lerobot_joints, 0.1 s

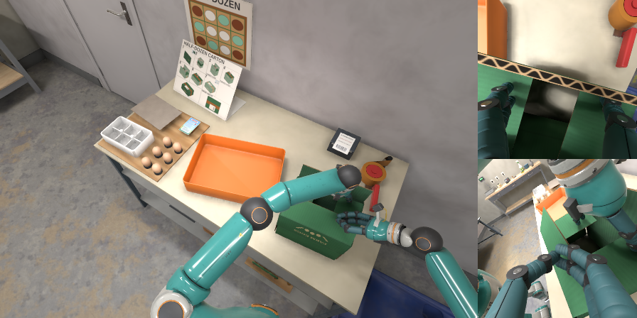R joints 87 84 -43 106 133 -57 74, 510 -131 274, 15 82 -55, 85 -39 -35, 0, tips 0 -4 144, 12 5 145, -12 3 145. L joints 135 14 -96 38 -71 84 -30, 628 -87 197, 22 3 -98, 16 -99 1, 126, tips 0 75 146, 12 -74 146, -12 -74 147. Torso joints 405. Base. Camera 75 44 1117, 52 23 -83, 39 -92 -1
{"right_j1.pos": 86.7, "right_j2.pos": 84.0, "right_j3.pos": -43.5, "right_j4.pos": 106.4, "right_j5.pos": 132.5, "right_j6.pos": -56.7, "right_j7.pos": 73.7, "right_grip.pos": 0, "right_thumb_x.pos": 0.0, "right_thumb_y.pos": -4.3, "right_thumb_z.pos": 144.2, "right_index_x.pos": 11.5, "right_index_y.pos": 4.9, "right_index_z.pos": 145.4, "right_middle_x.pos": -11.5, "right_middle_y.pos": 2.8, "right_middle_z.pos": 145.3, "left_j1.pos": 135.0, "left_j2.pos": 13.5, "left_j3.pos": -96.2, "left_j4.pos": 37.7, "left_j5.pos": -71.0, "left_j6.pos": 83.8, "left_j7.pos": -29.7, "left_grip.pos": 100, "left_thumb_x.pos": 0.0, "left_thumb_y.pos": 75.1, "left_thumb_z.pos": 145.5, "left_index_x.pos": 11.5, "left_index_y.pos": -74.5, "left_index_z.pos": 146.3, "left_middle_x.pos": -11.5, "left_middle_y.pos": -74.0, "left_middle_z.pos": 146.5, "t1.pos": 404.8, "forward.pos": 0.0, "left.pos": 0.0, "turn_left.pos": 0.0}

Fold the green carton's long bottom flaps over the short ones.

{"right_j1.pos": 87.1, "right_j2.pos": 85.1, "right_j3.pos": -47.3, "right_j4.pos": 110.0, "right_j5.pos": 124.1, "right_j6.pos": -49.3, "right_j7.pos": 83.0, "right_grip.pos": 0, "right_thumb_x.pos": 0.0, "right_thumb_y.pos": -3.2, "right_thumb_z.pos": 143.8, "right_index_x.pos": 11.5, "right_index_y.pos": 4.7, "right_index_z.pos": 145.4, "right_middle_x.pos": -11.5, "right_middle_y.pos": 4.2, "right_middle_z.pos": 145.4, "left_j1.pos": 134.7, "left_j2.pos": 13.4, "left_j3.pos": -96.4, "left_j4.pos": 37.5, "left_j5.pos": -71.0, "left_j6.pos": 84.0, "left_j7.pos": -30.1, "left_grip.pos": 100, "left_thumb_x.pos": 0.0, "left_thumb_y.pos": 73.3, "left_thumb_z.pos": 145.7, "left_index_x.pos": 11.5, "left_index_y.pos": -74.3, "left_index_z.pos": 146.8, "left_middle_x.pos": -11.5, "left_middle_y.pos": -75.9, "left_middle_z.pos": 145.6, "t1.pos": 404.5, "forward.pos": 0.1, "left.pos": -0.1, "turn_left.pos": 0.0}
